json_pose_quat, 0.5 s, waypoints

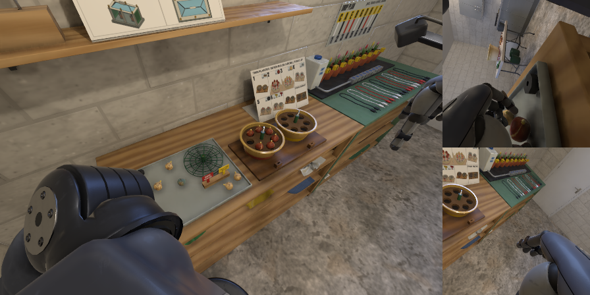R 553 -27 462, 0 0 -100, 100 0 0, 96, tips 15 -12 123, 21 106 124, 4 106 125, -13 107 122, -28 104 102. L 82 436 27, 61 -7 -79, -14 97 -19, 30, tips 15 -15 124, 15 -78 125, 6 -43 74, -10 -40 66, -22 -39 60. Base. Head 43 47. Camera 108 55 698, 49 46 -74, 68 -73 0
{"right": {"position": [0.553, -0.027, 0.462], "rotation": [0.000, -0.707, -0.707, 0.000], "gripper": 0.096, "thumb": [0.015, -0.012, 0.123], "index": [0.021, 0.106, 0.124], "middle": [0.004, 0.106, 0.125], "ring": [-0.013, 0.107, 0.122], "little": [-0.028, 0.104, 0.102]}, "left": {"position": [0.082, 0.436, 0.027], "rotation": [0.314, -0.098, 0.942, -0.069], "gripper": 0.030, "thumb": [0.015, -0.015, 0.124], "index": [0.015, -0.078, 0.125], "middle": [0.006, -0.043, 0.074], "ring": [-0.010, -0.040, 0.066], "little": [-0.022, -0.039, 0.060]}, "base": [0.000, 0.000, 0.000], "head": [0.753, 0.826]}

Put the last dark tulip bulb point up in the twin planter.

{"left": {"position": [0.081, 0.436, 0.027], "rotation": [0.313, -0.099, 0.942, -0.068], "gripper": 0.021, "thumb": [0.015, -0.022, 0.124], "index": [0.015, -0.073, 0.125], "ring": [-0.010, -0.041, 0.065], "little": [-0.021, -0.039, 0.060]}, "base": [0.000, 0.000, 0.001]}
